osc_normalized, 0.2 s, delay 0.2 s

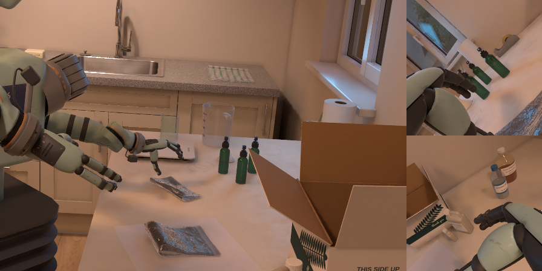R 494 -50 374, -25 86 -44, 94 9 -34, 81, tips 13 -10 103, 18 89 104, 3 90 105. L -11 647 66, 19 50 -84, -29 -79 -54, 70, tips 13 2 104, 18 -80 105, 3 -81 105. Camera 1213 -625 717, -62 72 -30, 74 67 8

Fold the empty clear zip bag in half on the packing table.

[0.000, 0.000, 0.000, 0.000, 0.000, 0.000, -1.00, 0.000, 0.000, 0.000, 0.000, 0.000, 0.000, 0.000, 0.000, 0.000, -0.001, -0.038, -0.036, 0.000, 0.000, 0.000, -0.73, 0.000, 0.000, 0.000, 0.000, 0.000, 0.000, 0.000, 0.000, 0.000]
